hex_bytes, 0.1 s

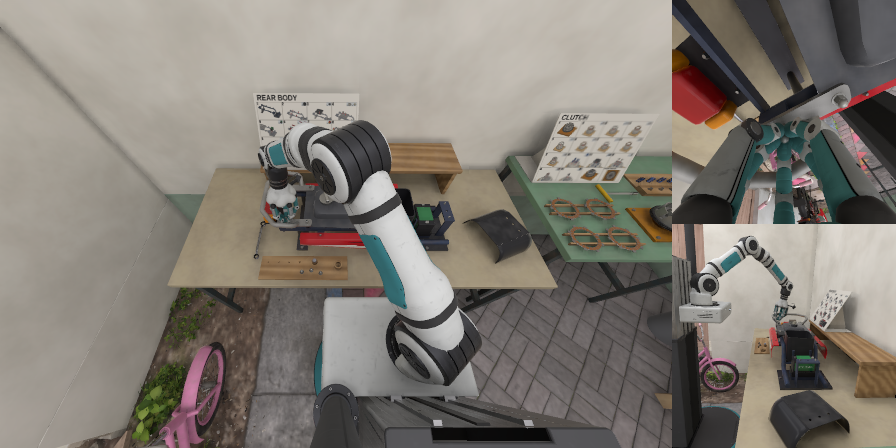R -188 702 482, 0 98 -21, 10 -21 -97, 7, tips 0 -12 146, 12 -4 146, 7 10 146, -6 9 146, -11 -3 146. Base. Head 0 57. Camera 906, 0 84 54, 100 0 0

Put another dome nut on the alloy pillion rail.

8007FB819800800800FFF800800800800800800800800800800800800800800800800800800800800
